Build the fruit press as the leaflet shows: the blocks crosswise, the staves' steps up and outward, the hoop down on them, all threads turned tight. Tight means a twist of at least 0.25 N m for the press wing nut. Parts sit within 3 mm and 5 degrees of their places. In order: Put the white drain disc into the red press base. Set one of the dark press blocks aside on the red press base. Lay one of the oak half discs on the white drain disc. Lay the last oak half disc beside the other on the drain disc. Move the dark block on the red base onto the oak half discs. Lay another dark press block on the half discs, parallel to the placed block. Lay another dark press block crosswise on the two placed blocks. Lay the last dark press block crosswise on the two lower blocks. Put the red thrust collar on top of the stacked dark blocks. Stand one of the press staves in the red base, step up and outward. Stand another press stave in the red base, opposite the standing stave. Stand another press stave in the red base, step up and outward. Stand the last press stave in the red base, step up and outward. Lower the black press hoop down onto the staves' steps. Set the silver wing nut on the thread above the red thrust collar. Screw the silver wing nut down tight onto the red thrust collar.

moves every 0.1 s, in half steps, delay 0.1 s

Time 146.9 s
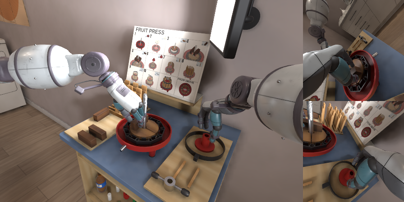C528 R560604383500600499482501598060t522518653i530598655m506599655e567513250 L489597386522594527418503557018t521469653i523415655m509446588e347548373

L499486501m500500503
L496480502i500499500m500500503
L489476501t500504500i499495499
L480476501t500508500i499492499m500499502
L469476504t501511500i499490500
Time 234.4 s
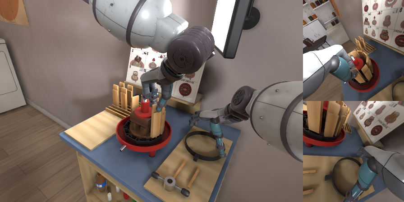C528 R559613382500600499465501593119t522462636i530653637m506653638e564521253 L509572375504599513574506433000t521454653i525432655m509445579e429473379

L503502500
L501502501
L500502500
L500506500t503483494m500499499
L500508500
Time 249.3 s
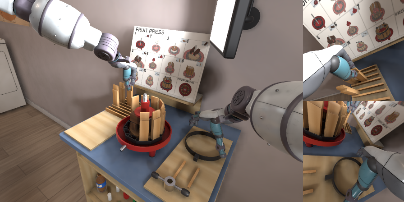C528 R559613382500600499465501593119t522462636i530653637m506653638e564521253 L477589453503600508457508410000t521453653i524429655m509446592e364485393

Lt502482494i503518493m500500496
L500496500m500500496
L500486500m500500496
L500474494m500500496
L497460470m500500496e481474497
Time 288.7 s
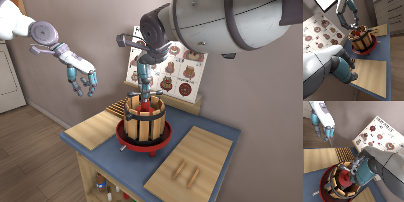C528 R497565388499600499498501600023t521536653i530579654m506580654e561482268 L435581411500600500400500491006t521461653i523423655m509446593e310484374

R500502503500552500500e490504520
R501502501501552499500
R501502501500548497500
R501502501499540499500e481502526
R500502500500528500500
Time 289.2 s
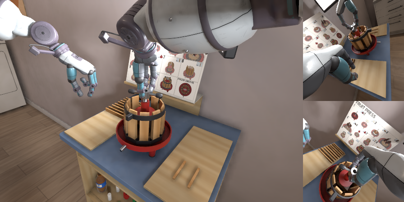C528 R497565389499600500540501592023t522536653i530579654m506580654e558484274 L435581411500600500400500491006t521461653i523423655m509446593e310484374

R500502500500518500500t501512497i499492498m500496499
R500502500499508499500t500504499i500497499m500499499
Rt500499500i500501500m500501500
hold
Ri500501500m500501500
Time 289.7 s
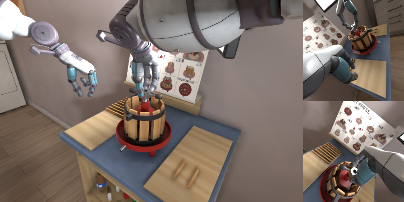C528 R497566389499600499545501589027t522534653i530581654m506582654e556484276 L435581411500600500400500491006t521461653i523423655m509446593e310484374

Rt500499500i500501500m500501500
Rt500497500i500503500m500503500
Rt500493500i500508500m500507500
Rt500490500i500511500m500510500
Rt500489500i500511500m500511500
Rt500489500i500510500m500511500
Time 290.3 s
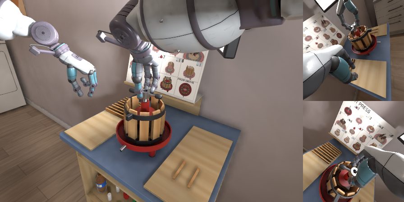C528 R497566389499600499545501589051t521522653i530594655m506594654e556484276 L435581411500600500400500491006t521461653i523423655m509446593e310484374

Rt500489500i500510500m500511500
Rt500489500i500511500m500511500
Rt500489500i500511500m500511500
Rt500489500i500511500m500511500
Rt500489500i500511500m500511500
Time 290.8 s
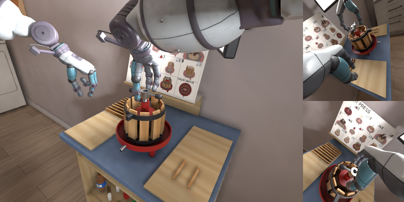C528 R497566389499600499545501589086t521505653i530611655m506612654e556484276 L435581411500600500400500491006t521461653i523423655m509446593e310484374

Rt500489500i500511500m500511500
Rt500489500i500510500m500511500
Rt500490500i500509500m500510500
Rm500506500
hold
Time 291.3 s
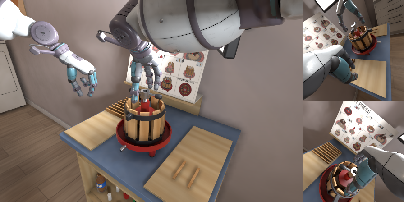C528 R497566389499600499545501589116t521490653i530626655m505626654e556484276 L435581411500600500400500491006t521461653i523423655m509446593e310484374

hold
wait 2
R495504526501500499500
R490508553
R483508572e459504554
R487504580
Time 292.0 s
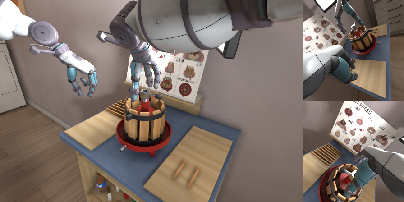C528 R496567396500600500545500590116t521490653i530626655m505626654e551485283 L435581411500600500400500491006t521461653i523423655m509446593e310484374

R505498580501502499500
R527500574
R555500558e485504516
R575502533
R584500501t501502501
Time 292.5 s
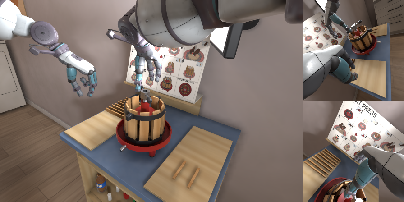C528 R503567414500600499545501589118t521488652i530626655m505627654e545487290 L435581411500600500400500491006t521461653i523423655m509446593e310484374

R578500468e543498453
R558500439t499503501e550492440
R530500422e551492435
R495500420e540492444
R465504425t492502500e527494462
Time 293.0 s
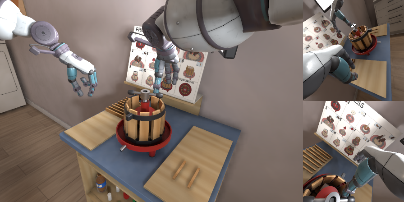C528 R517567402500600501546499589116t528490653i530626655m505627654e557486275 L435581411500600500400500491006t521461653i523423655m509446593e310484374

R438504449499500499500t494500499e507496490
R422506475t495498499e487500520
R418504512497500500500t498497499e469502545
R425500543t500496499e456504560
R451502566499502501500t503497499e450506563
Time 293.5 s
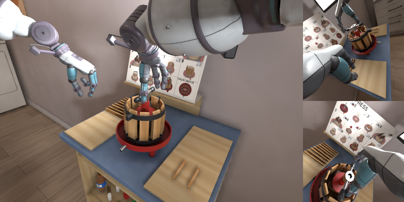C528 R500568395501600500546499589114t517492653i530626655m505627654e552486281 L435581411500600500400500491006t521461653i523423655m509446593e310484374

R481500580t504497499e452506556
R518502578t505498500e462510541
R548500566t504500500e478510524
R573500539503502500500t503502501e501506499
R583500510e520504478
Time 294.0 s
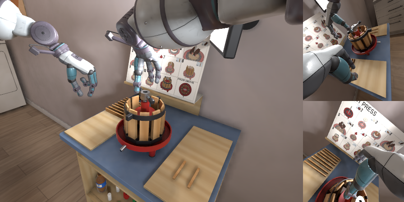C528 R504568414500600499547501588119t522487652i530626655m505627654e544488290 L435581412500600500400500491006t521461653i523423655m509446593e310484374

R581500477t501504501e539500457
R567502447501502499500e550496443 L501500499
R538502426t499504500e552494437
R508500418t497503500e544492440
R474502425500500500500t495505501e529492456
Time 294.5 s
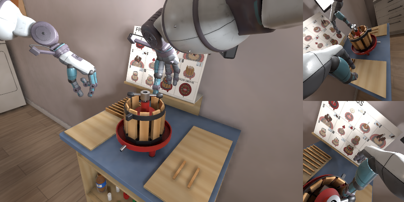C528 R517568401501600500549499587114t529492653i530626655m505627654e556487276 L435581411500600500400500491006t521461653i523423655m509446593e310484374

R448502439499500501500t491504500e513494480
R425506467e494500513
R418502498497500500500e473502538
R425500535e457504559
R442500561500502500500t501499501e449504565
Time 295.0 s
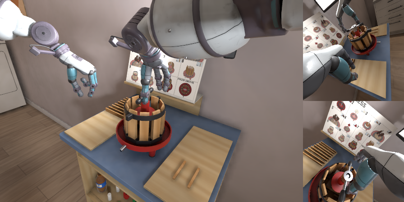C528 R500568395500600500550500587109t518497653i530626655m505627654e553487280 L435581411500600500400500491006t521461653i523423655m509446593e310484374

R471504576500502500500t503500501
R505498583t504500501
R541498570500502500500t504500500
R566502549t503500500e493504507
R581502518503502500500e515498484
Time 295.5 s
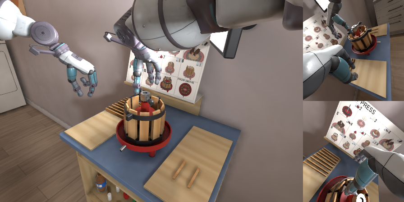C528 R503569414500600499551501586111t523494653i530626655m505627654e544489291 L435581412500600500400500491006t521461653i523423655m509446593e310484374

R586500486e535498462
R572500454e548498444
R548502430500502500500e552496437
R515502419t498500500e547492440
R484502420t498500500e537492450
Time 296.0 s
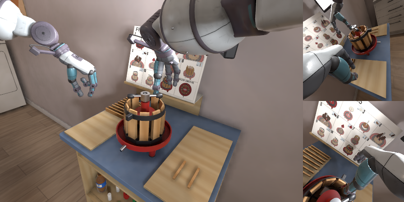C528 R518569401500600500552500585110t524496654i530626655m505627654e555488277 L435581411500600500400500491006t521461653i523423655m509446593e310484374

R450502436500500500500t498499499e517496475
R429502459t498499499e497498503
R419500494497502500500t498499500e476500532
R422502523t499497500e461504554
R437502554e453506563
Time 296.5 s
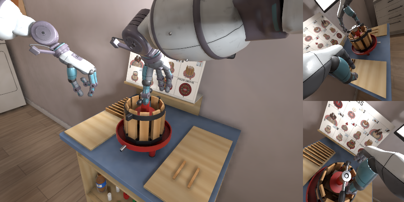C528 R503570393501600500553499585108t520498654i530626655m505627654e553488280 L435581411500600500400500491006t521461653i523423655m509446593e310484374

R462502574t502499500e449508562
R497500581e455506549
R529498575t503500500e466506534
R559504554503502500500e489508512
R578502530503502500500t502501500
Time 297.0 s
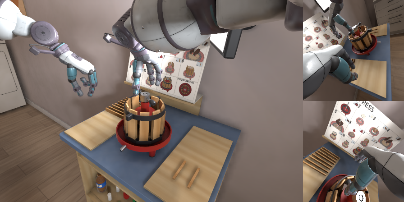C528 R500570412500600499553501585112t522494653i530626655m505627654e543490291 L435581412500600500400500491006t521461653i523423655m509446593e310484374

R585500496
R578498465e546496450
R555500437t498501500e551492438
R526502421e551492435
R492502420500502500500t497501500e539492449
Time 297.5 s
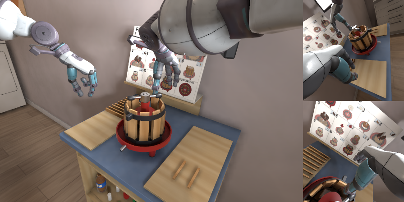C528 R519570405501600500554500584111t524495653i530626655m505627654e555489278 L435581412500600500400500491006t521461653i523423655m509446593e310484374

R460504428e524496468
R434500453t498500500e503498494
R420502481e484500521
R428502507e473502538
R446502524e469504542
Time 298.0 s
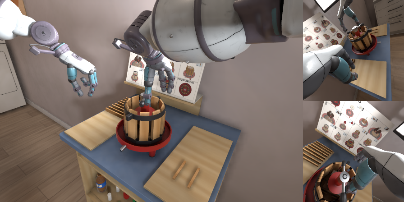C528 R505571392501600501555499584107t521499654i530626655m505627654e555489278 L435581411500600500400500491006t521461653i523423655m509446593e310484374

R470500530e475502534
R487498523t501503502i500499500m500498500
R493502505t501500500i500495500m500494500
R495498487t502499500i500492500m500491500
R493498475t502496499i500490499m500490500
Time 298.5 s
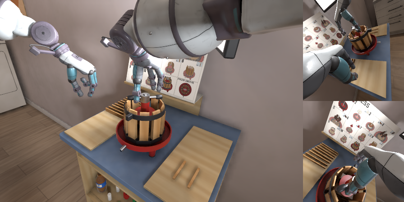C528 R499571396501600500555500584105t520497654i530622655m506623654e551489282 L435581411500600500400500491006t521461653i523423655m509446593e310484374

R491498468i500490499m500489500
R492500471i500490500m500489500
R495500479i500490500m500489500
R498500490i500490500m500489500
Ri500490500m500489500
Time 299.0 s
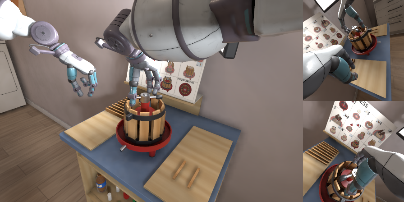C528 R497570390501600500555499584092t521493653i530605654m506605654e554489279 L435581411500600500400500491006t521461653i523423655m509446593e310484374

Ri500490500m500489500
Rt500501500i500498500m500498500
Rt501510502i500497500m500500499
Rt500502500m500499500
Rt500503499i500495500m500496500
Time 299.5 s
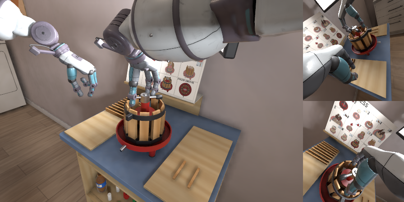C528 R497570390501600500555500584077t522498654i530595654m506596654e554489279 L435581411500600500400500491006t521461653i523423655m509446593e310484374

Rt500504499i500496500
Rt500508499i500497500m500496500
Rt500510500i500498500
Rt500510500
Rt500511500
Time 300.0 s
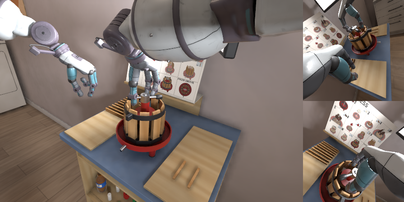C528 R497570390501600500555500584064t521507653i530590654m506591654e554489279 L435581411500600500400500491006t521461653i523423655m509446593e310484374

Rt500511500
Rt500511500
Rt500502500
Rt500511499i500493499m500496499
Rt500501500i500500501m500500501
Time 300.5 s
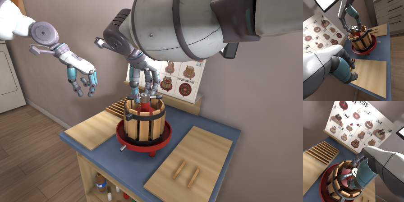C528 R497570390501600500555500584048t522521653i530588654m506589654e554489279 L435581411500600500400500491006t521461653i523423655m509446593e310484374

Rt500504500i500502500
Rt500504500i499500500m500500501
R500500500500496500500t500502500i500501500m500501500e501492499
R500500500500492500500t500501500
R499498499500488500500
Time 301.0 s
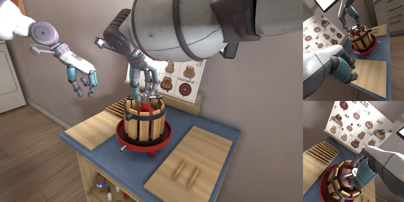C528 R497570390501600500553500585043t522526653i530589655m506590655e554488279 L435581411500600500400500491006t521461653i523423655m509446593e310484374

R499498499500484500500i500501500
R499498499500484500500
R500500500500488500500
R500500500
hold
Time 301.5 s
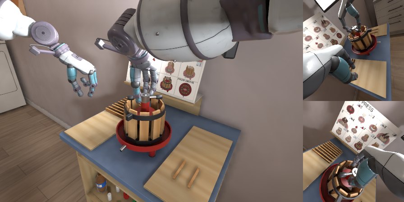C528 R496570389501600500542500591044t522526653i530590655m506590655e556488277 L435581411500600500400500491006t521461653i523423655m509446593e310484374

hold
Rt500503500i500496500m500496500
Rt500506500i500493500m500492500
Rt500509500i500490500m500490500
Rt500510500i500495500m500494500
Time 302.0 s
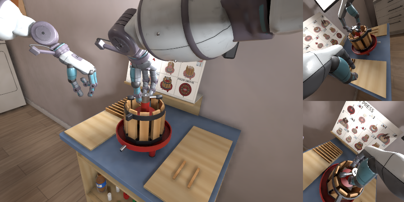C528 R496570389501600500542500591032t522531653i530583655m506583655e556488277 L435581411500600500400500491006t521461653i523423655m509446593e310484374

Rt500503501i500495500m500495500
Rt500501499i500497499m500497499
Rt501512496i500491497m500494497
Rt502522493i500486495m501491496
Rt501518495i500490497m501492497
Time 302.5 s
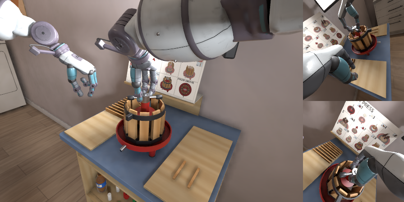C528 R496570389501600500542500591022t522536652i530574653m505581654e556488277 L435581411500600500400500491006t521461653i523423655m509446593e310484374

Rt501518495m501491497
R500498500500504500500t501514496i499496499m500493497
R501500501500512500500
R501500501500520500500t501513497i499496499
R503500503500530500500t501515496i500495499e484498521
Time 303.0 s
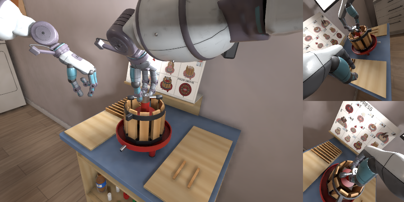C528 R496570389501600500550500587022t522536652i530574653m505581654e555489278 L435581411500600500400500491006t521461653i523423655m509446593e310484374

R503500503500534500500t502517495i500493498m501491497
R503500503500536500500t503520494i500493497
R503500503500538500500t503519494
R504500501499538499500t504518495i499495498e474502531
R506500503499538499500t505518495
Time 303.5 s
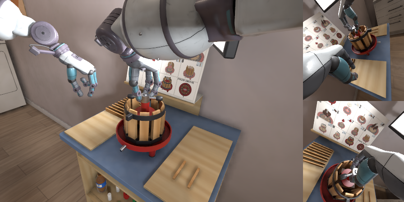C528 R497570390500600500575500566021t519536652i531573652m506582654e549490285 L435581411500600500400500491006t521461653i523423655m509446593e310484374

R504500501499538499500
R506500500499538499500t507519495
R507500501500538500500e474506528
R507500501500536500500t510519495
R507500498499528499500
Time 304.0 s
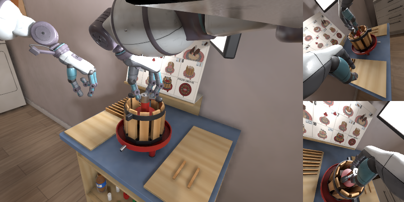C528 R497570391500600500592500539022t514535652i530572652m507583655e543492292 L435581412500600500400500491006t521461653i523423655m509446593e310484374

R507500498499520499500t514519495i499498499
R506500497
Rt516519495
hold
Rt517520495m499489496
Rt509510498i500499499m499494498
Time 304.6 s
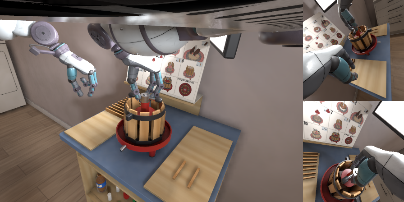C528 R497570391500600499594500533023t514534652i530572652m507583655e542493293 L435581412500600500400500491006t521461653i523423655m509446593e310484374

Rt499500500i500499500m500499500
Rt500499500i500501500m500501500
hold
Rt502500500i500502500m500502500
Ri500502500
Rt502497500i500506501m500505500
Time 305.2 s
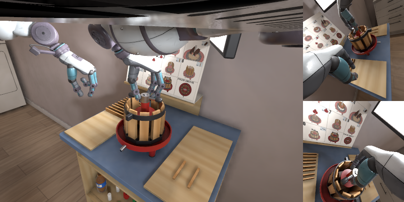C528 R498570391500600500595500531029t513531652i531575652m507586655e541493293 L435581411500600500400500491006t521461653i523423655m509446593e310484374

Rt505493500i499515501m499509499
Rt508490501i499516502m498510499
Rt507493501i500511501m498506499
Rt503498501i500504501m499500500
Rt502501500m500497500
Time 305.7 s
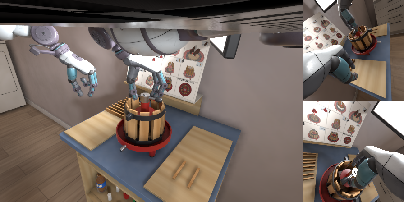C528 R498570390500600499595500531052t521522653i530592654m505595654e541493293 L435581411500600500400500491006t521461653i523423655m509446593e310484374

R499500501500498500500
R500498500500492500500
R501482499500490500500t502501500
R501454496500492500500
R505440474500484500500t500501500e528458472
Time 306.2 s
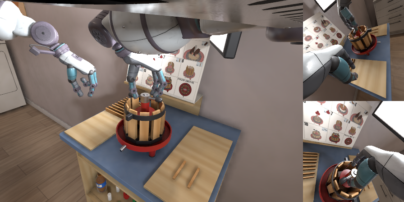C528 R498564390501600499593500538049t522523653i530592655m506593654e543490292 L435581412500600500400500491006t521461653i523423655m509446593e310484374

R516444441500468500500e559454435
R526456412501456501500e580462400
R529466400500450503500e585468380
R529476394499446501500e581476370
R525486393499446501500e573486364
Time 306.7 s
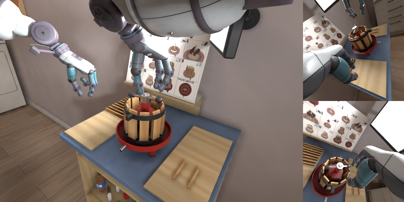C528 R504554368501600500572499570048t522523653i530592655m506593654e562480266 L435581411500600500400500491006t521461653i523423655m509446593e310484374

R518490394499452501500e562490367
R511486399499458501500e548490376
R506490416499468501500e534494398
R503492443499478501500
R501496469499488501500
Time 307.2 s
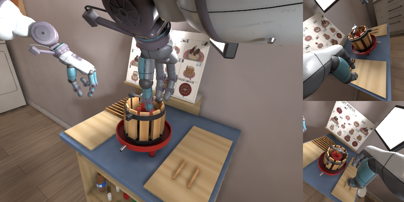C528 R507551344501600501543499590048t522523653i530592655m506593654e574478237 L435581411500600500400500491006t521461653i523423655m509446593e310484374

hold
R500502500
hold
hold
hold
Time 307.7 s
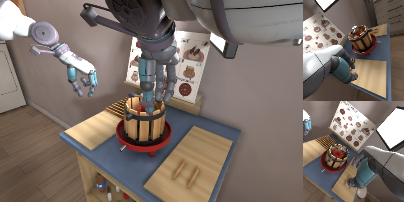C528 R507551343500600500542500591048t522523653i530592655m506593654e574478235 L435581412500600500400500491006t521461653i523423655m509446593e310484374

R501498499
R501498499
hold
hold
hold
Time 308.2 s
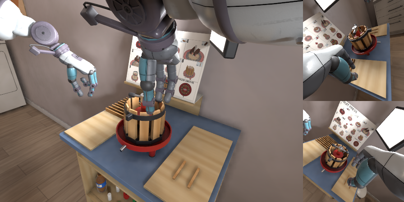C528 R507551343500600500542500591048t522523653i530592655m506593654e574478235 L435581411500600500400500491006t521461653i523423655m509446593e310484374

hold
hold
hold
hold
hold
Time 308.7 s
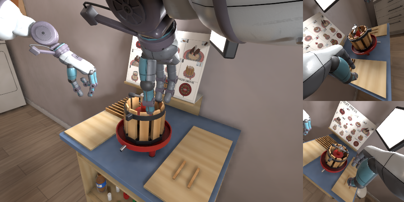C528 R507551343500600500542500591048t522523653i530592655m506593654e574478235 L435581411500600500400500491006t521461653i523423655m509446593e310484374

done
